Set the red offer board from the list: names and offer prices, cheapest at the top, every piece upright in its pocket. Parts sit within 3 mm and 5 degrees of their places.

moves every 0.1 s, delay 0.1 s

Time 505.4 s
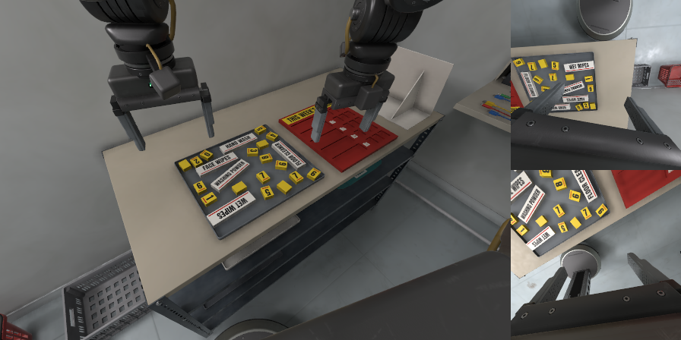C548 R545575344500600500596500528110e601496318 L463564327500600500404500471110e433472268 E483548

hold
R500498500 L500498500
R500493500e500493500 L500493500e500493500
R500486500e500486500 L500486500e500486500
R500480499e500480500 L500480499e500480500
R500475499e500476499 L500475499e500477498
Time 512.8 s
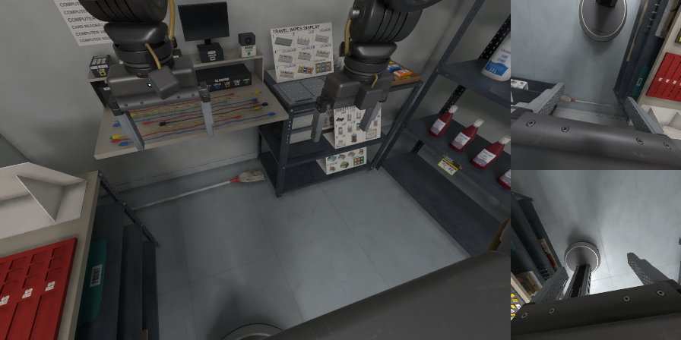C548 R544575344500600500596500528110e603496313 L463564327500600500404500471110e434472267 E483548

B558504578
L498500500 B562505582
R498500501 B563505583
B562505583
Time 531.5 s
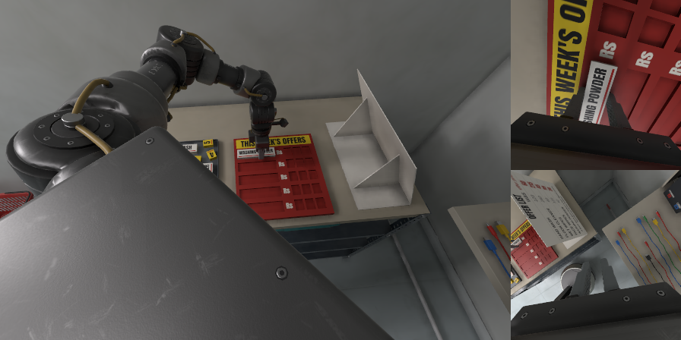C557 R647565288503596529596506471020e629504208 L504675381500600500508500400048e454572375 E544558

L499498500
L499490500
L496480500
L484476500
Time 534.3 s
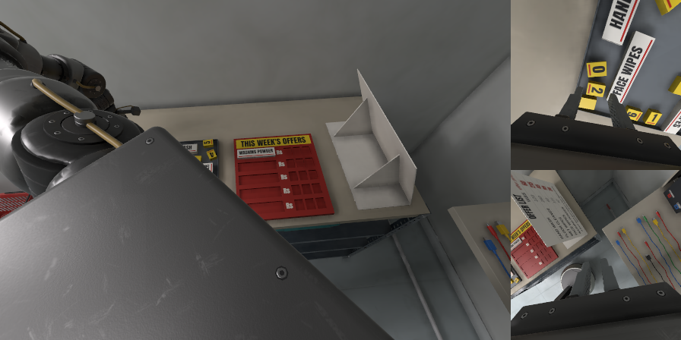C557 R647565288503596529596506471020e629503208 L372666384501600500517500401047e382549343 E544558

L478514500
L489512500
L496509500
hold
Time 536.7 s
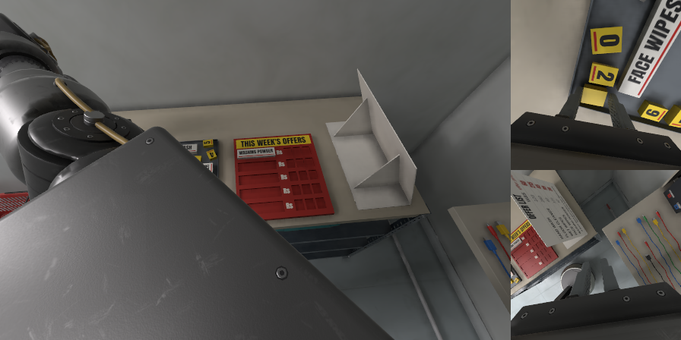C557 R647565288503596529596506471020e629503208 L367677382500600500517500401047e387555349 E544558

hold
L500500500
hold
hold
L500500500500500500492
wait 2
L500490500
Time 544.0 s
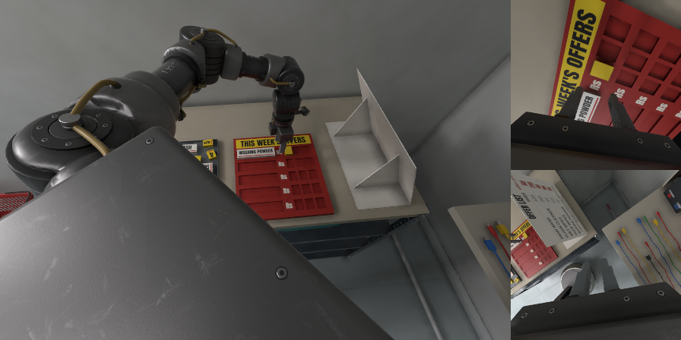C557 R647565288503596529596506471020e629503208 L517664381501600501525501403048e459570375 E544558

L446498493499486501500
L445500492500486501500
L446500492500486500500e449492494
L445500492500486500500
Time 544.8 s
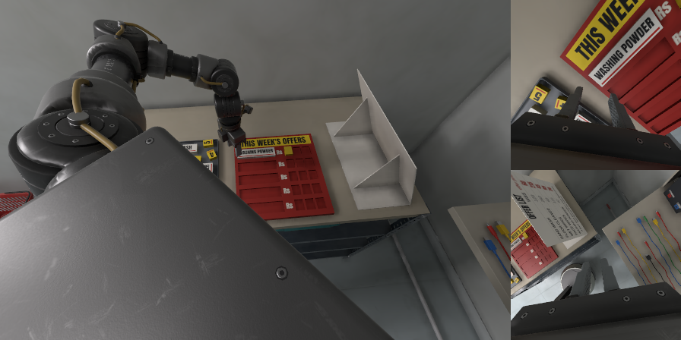C557 R647565288503596529596506471020e629503208 L474664376501600500560500420048e418565368 E544558

L446500493500486501500
L446500493500486501500
L446501493500485500500
L445502492500485500500
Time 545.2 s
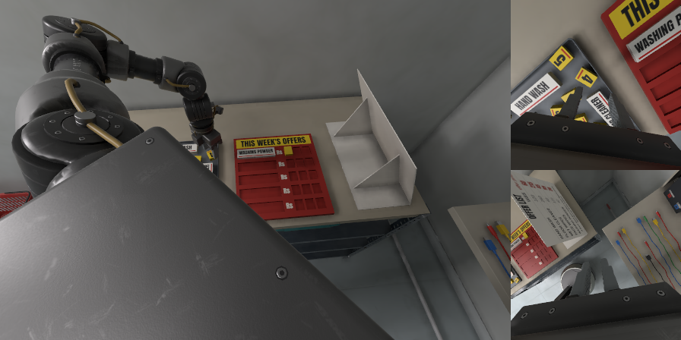C557 R647565288503596529596506471020e629503208 L449664373500600501576500435048e401559360 E544558

L448504493500486500500
L454506493500488500500
L464510495500490500500
L475513497500492500500
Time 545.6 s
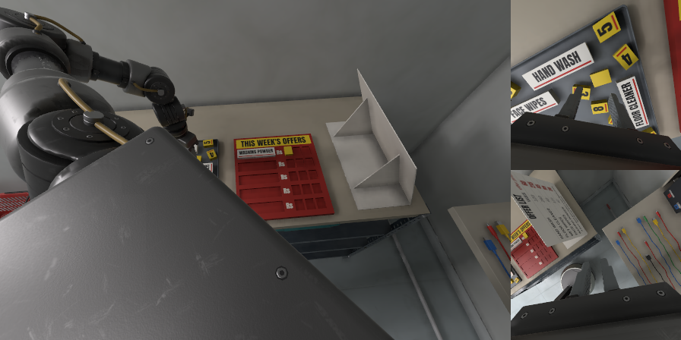C557 R647565288503596529596506471020e629504208 L432666371500600500586500448048e391554353 E544558

L486514498500495500500
L493511499
L498507499500499500500
hold
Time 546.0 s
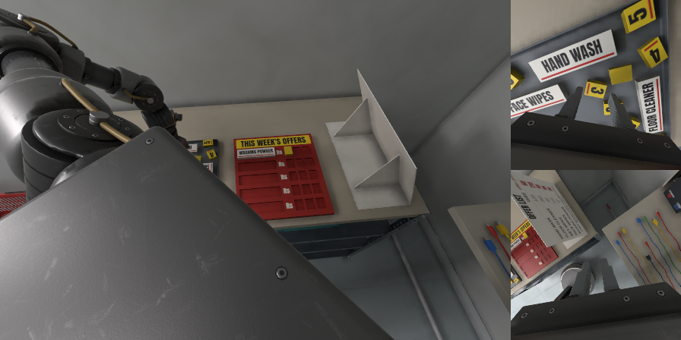C557 R647565288503596529596506471020e629503208 L427671370500600500589500454048e391554352 E544558

hold
hold
L501505500
L501510500
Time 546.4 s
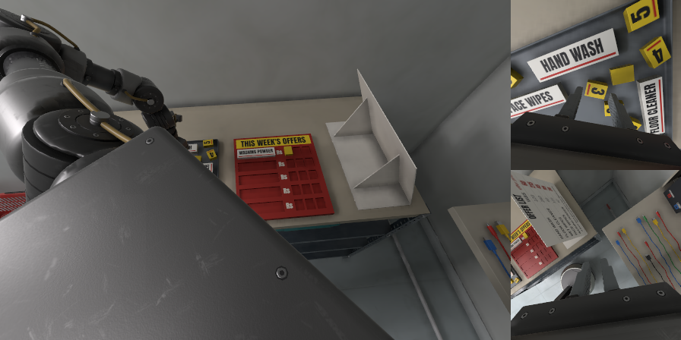C557 R647565288503596529595506471020e629503208 L427672370500600500589500454048e391555353 E544558

L500513500500499500500
L499512500
L500508500
L500504500
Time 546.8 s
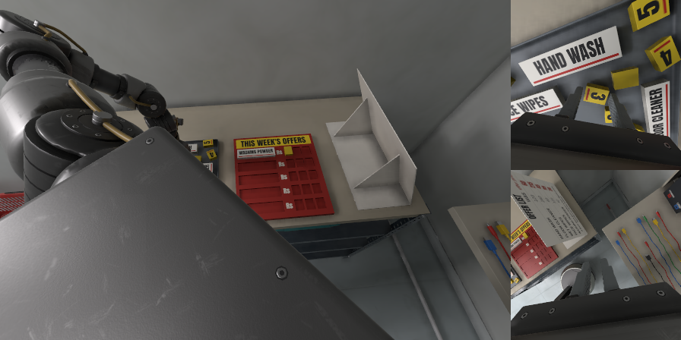C557 R647565288503596529596506471020e629503208 L427676370500600500589500455048e393557354 E544558

L500501500
hold
L500500500500500500484
hold
hold
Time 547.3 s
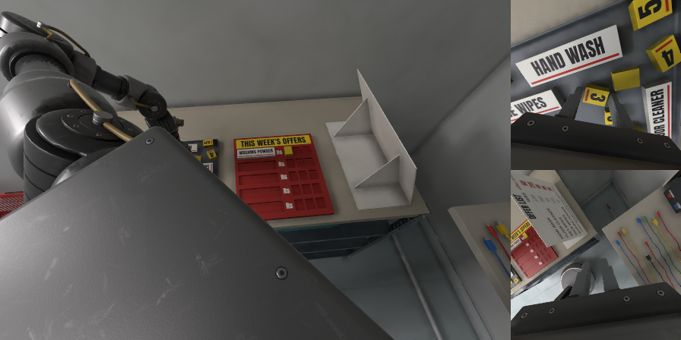C557 R647565288503596529596506471020e629503208 L427677370500600500589500455040e393557354 E544558

hold
hold
L500500499500500500492
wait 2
L500500500
hold
L500494500
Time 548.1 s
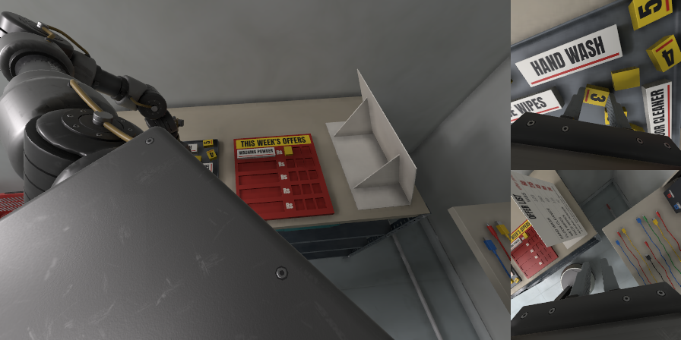C557 R647565288503596529596506471020e629503208 L427677370500600500589500455039e393557354 E544558

L500485500
L504477501500496500500
L511475501500490500500
L521478502500485500500
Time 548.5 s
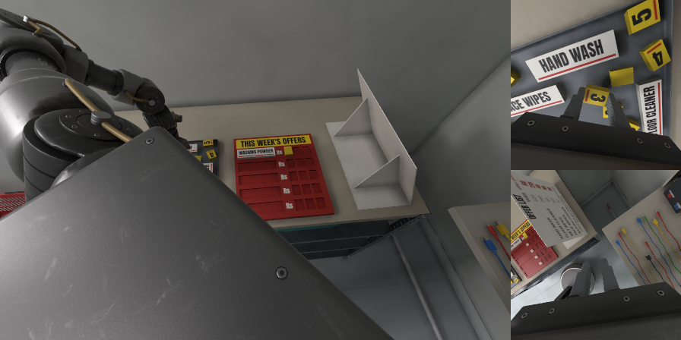C557 R647565288503596529596506471020e629503208 L429669370500600501592500460039e391554352 E544558

L531484504500482500500
L538490506499480500500
L540494506499480500500
L541496505500480500500
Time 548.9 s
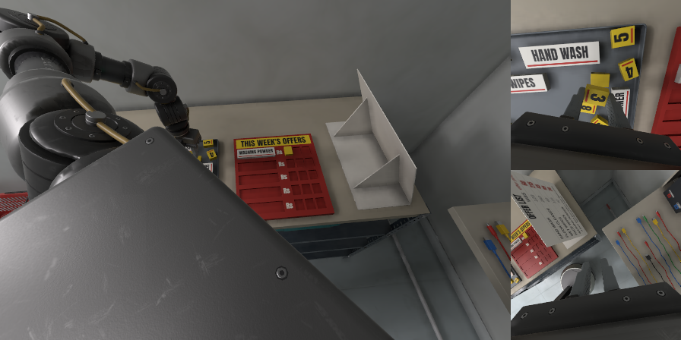C557 R647565288503596529595506471020e629503208 L442664372500600500599500485039e396557357 E544558

L541498505500479500500e527511519
L540499505500479500500
L540499506500480500500
L540500505500480501500
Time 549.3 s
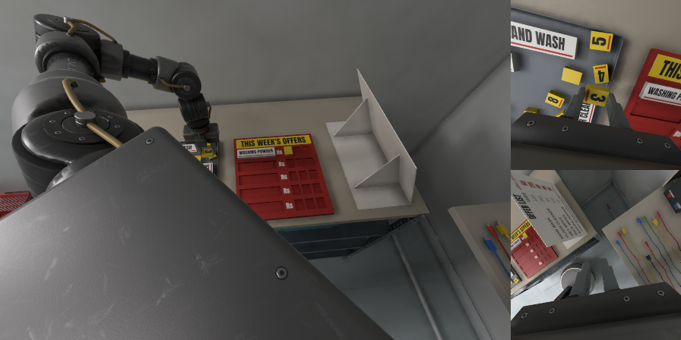C557 R647565288503596529595506471020e629503208 L458664374500600500599500514039e408562364 E544558

L540500505500480500500
L540500505500479500500
L540500505500479500500
L540500505500480500500
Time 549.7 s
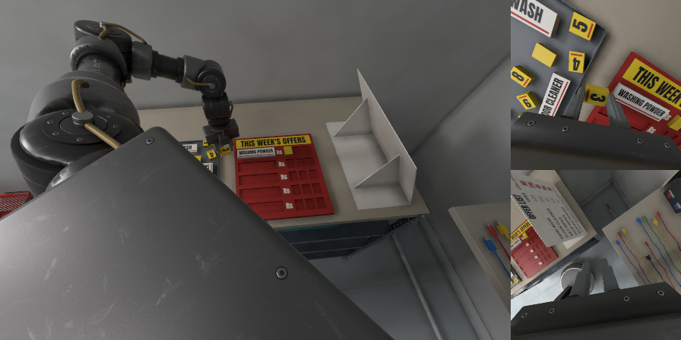C557 R647565288503596529595506471020e629503208 L474664376500600500591500542039e421566369 E544558

L540500505500480500500
L541499505501480500500
L540499505501480500500e537506508
L540500505500479500500e539505507
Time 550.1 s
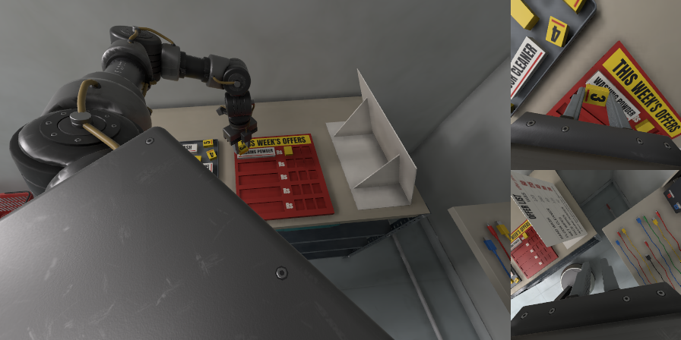C557 R647565288503596529595506471020e629503208 L490664378500600500576500565039e436570373 E544558

L540500505500479500500
L540500505500480500500e539503504
L540500505500480500500e540499503
L540499505500480500500e542498502
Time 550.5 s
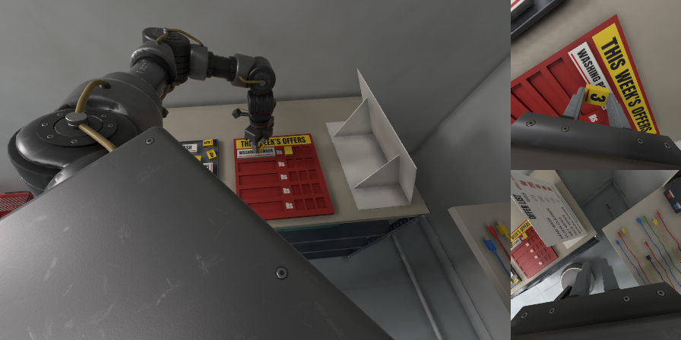C557 R647565288503596529595506471020e629503208 L506664380500600500554500584039e452571375 E544558

L540499505500480500500
L540499505501480500500
L540500505501479500500
L540502505500479500500
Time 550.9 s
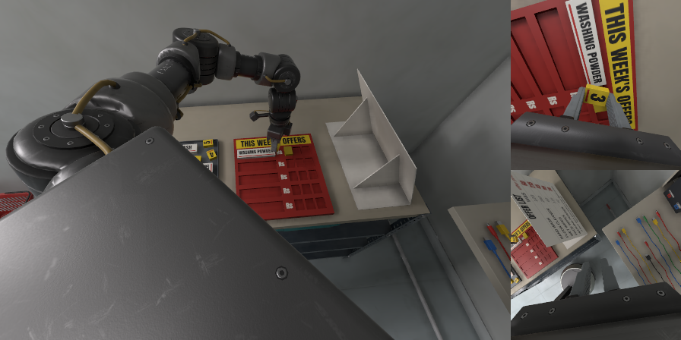C557 R647565288503596529595506471020e629503208 L522664382499600500528500596039e468572373 E544558

L540503505500480500500
L537505505500481500500
L533507504501483500500
L525511503501486500500
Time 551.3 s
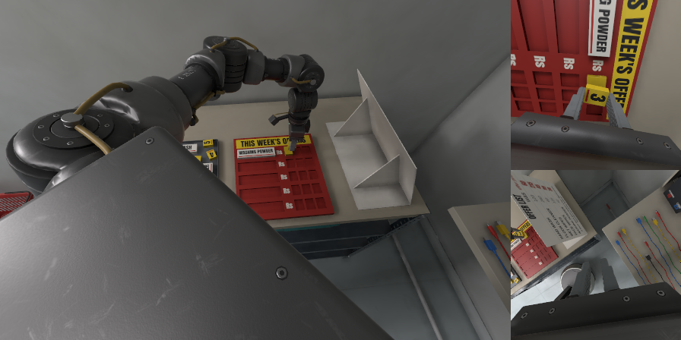C557 R647565288503596529595506471020e629503208 L537666384499600499502501600039e484575369 E544558

L515514501501490500500
L506514501500494499500
L502511501500497499500
L500507501
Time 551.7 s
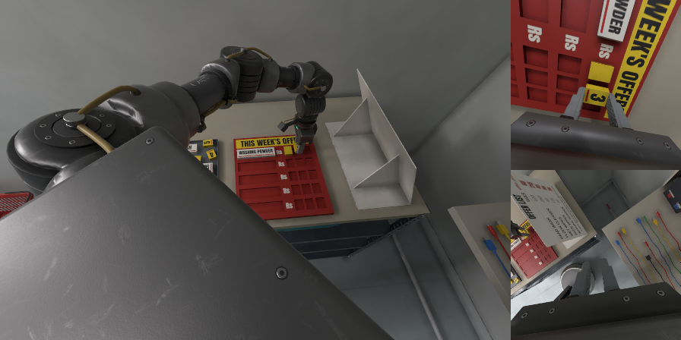C557 R647565288503596529595506471020e629503208 L541671384500600500492500600039e489578366 E544558

hold
hold
hold
hold
L500502499
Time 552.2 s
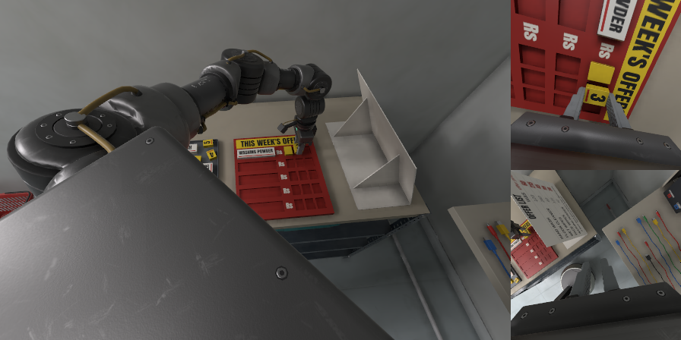C557 R647565288503596529595506471020e629503208 L541672384500600500492500600039e490579366 E544558

L500504499
L500505499
L500505500
L500505500
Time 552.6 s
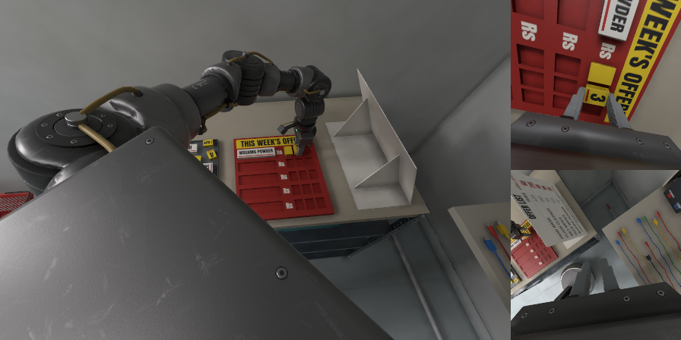C557 R647565288503596529595506471020e629503208 L541674384500600500492500600039e490580365 E544558

L500505500
hold
L500504500500500500500
hold
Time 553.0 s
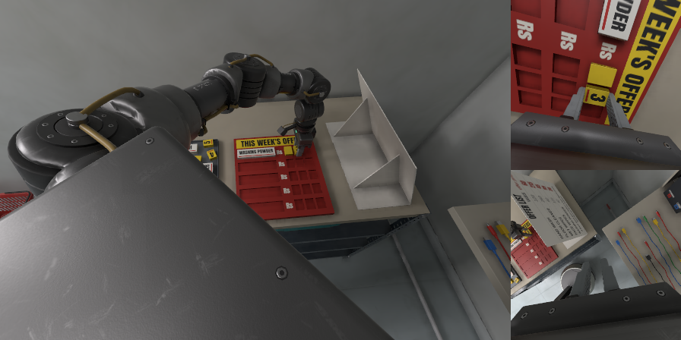C557 R647565288503596529595506471020e629503208 L541675384500600500492500600039e491580364 E544558

hold
hold
L500500500500500500510
L500500500500500500509
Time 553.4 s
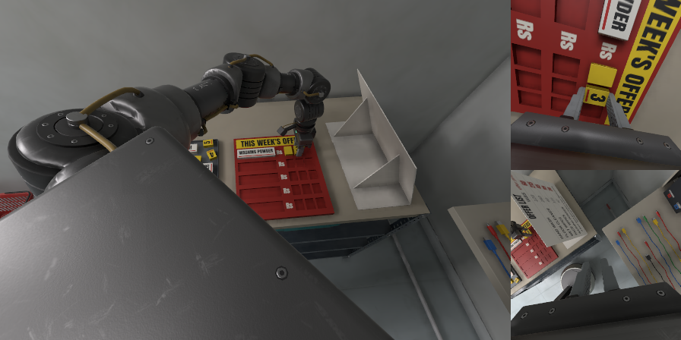C557 R647565288503596529595506471020e629503208 L541675384500600500492500600041e490580365 E544558

hold
hold
L499495499500499500500
L499485499500498500500
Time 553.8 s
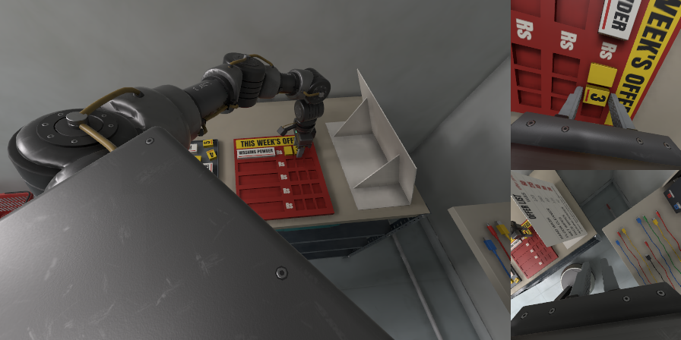C557 R647565288503596529595506471020e629503208 L541675384500600500491500600048e490580365 E544558

L491477498500495500500
L478475495500491500500e468488515
L463480491500486500500e455485518
L452486488500483500500e449481518
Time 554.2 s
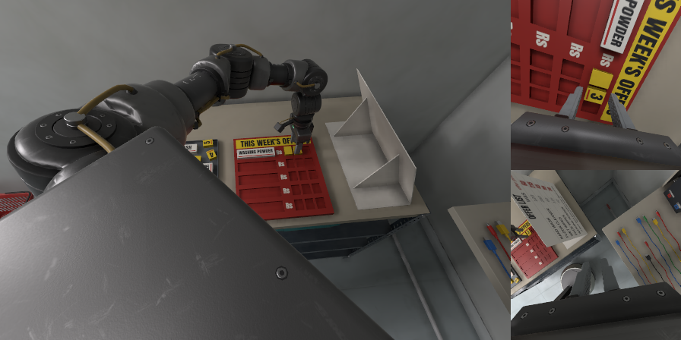C557 R647565288503596529595506471020e628504208 L534666382500600501480499598048e478576370 E544558

L446493485499482500500e446485514
L443497484499482500500e445487510
L443499484499482500500e447490506
L443500485499481500500e447493502
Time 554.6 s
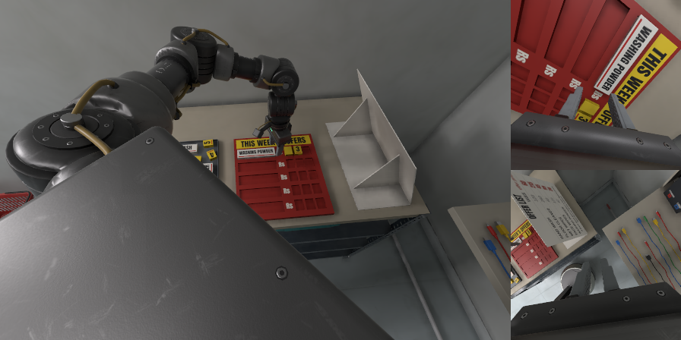C557 R647565288503596529596506471020e629504208 L512664377500600501456499590048e457570375 E544558

L444500485499481500500e445499497
L443500485499481500500e445498494
L443500485499482500500
L444501485499482500500
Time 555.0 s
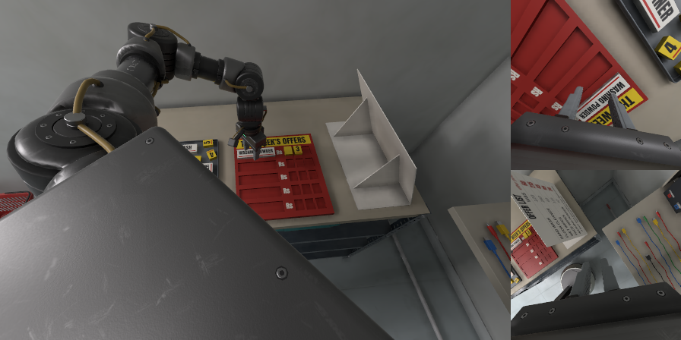C557 R647565288503596529596506471020e629503208 L487664370500600500432500574048e435568373 E544558

L444501485499482500500
L444500485500482500500
L445499485500482500500
L444500485500482501500
